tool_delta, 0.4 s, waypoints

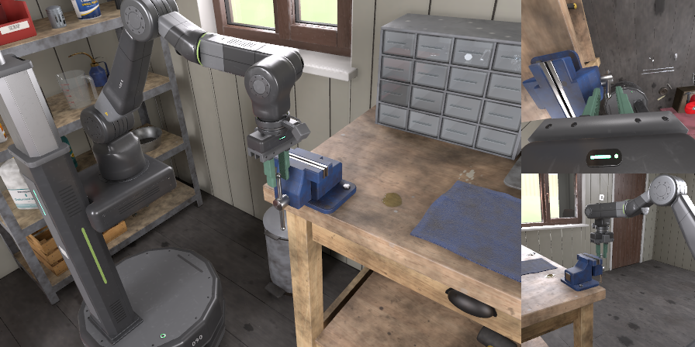R -11 510 758, 0 100 0, -74 0 -67, 28. Camera 1506, -5 55 84, 100 10 0

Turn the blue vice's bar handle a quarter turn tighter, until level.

R500500500500500500472
